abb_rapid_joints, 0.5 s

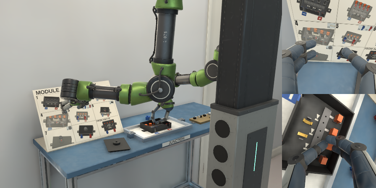R joints -7 9 70 7 -97 -32, 497 -91 897, 23 48 -85, 78 43 46, 1, tips 0 -11 146, 12 2 144, -12 12 148. L joints 47 -5 97 64 -95 25, 501 402 1060, 82 -3 -58, -3 -100 0, 50, tips 0 34 146, 12 -33 146, -12 -33 147. Torso joints 845. Base. Camera -689 898 1434, 78 -58 -24, -60 -80 0
T_ROB_R: MoveAbsJ [-7.2,8.7,70.2,7.5,-96.9,-32.0], vmax, fine, tool0;
T_ROB_R: g_MoveTo 0.9;
T_ROB_R: Set_thumb [0.0,-10.9,145.6];
T_ROB_R: Set_index [11.5,2.2,143.9];
T_ROB_R: Set_middle [-11.5,12.0,147.5];
T_ROB_L: MoveAbsJ [47.1,-4.6,97.4,64.0,-95.3,25.0], vmax, fine, tool0;
T_ROB_L: g_MoveTo 49.8;
T_ROB_L: Set_thumb [0.0,34.3,145.5];
T_ROB_L: Set_index [11.5,-32.7,146.4];
T_ROB_L: Set_middle [-11.5,-32.5,146.5];
Set_torso [845.1];
Set_base [0.0,0.0,0.0];

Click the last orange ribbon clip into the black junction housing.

T_ROB_R: MoveAbsJ [-7.2,8.6,70.3,7.5,-96.9,-32.0], vmax, fine, tool0;
T_ROB_R: g_MoveTo 14.1;
T_ROB_R: Set_thumb [0.0,-16.4,145.7];
T_ROB_R: Set_index [11.5,13.1,146.0];
T_ROB_R: Set_middle [-11.5,16.3,147.7];
T_ROB_L: g_MoveTo 50.0;
T_ROB_L: Set_thumb [0.0,34.5,145.6];
T_ROB_L: Set_index [11.5,-32.4,146.5];
T_ROB_L: Set_middle [-11.5,-32.3,146.5];
Set_base [0.1,0.0,0.0];
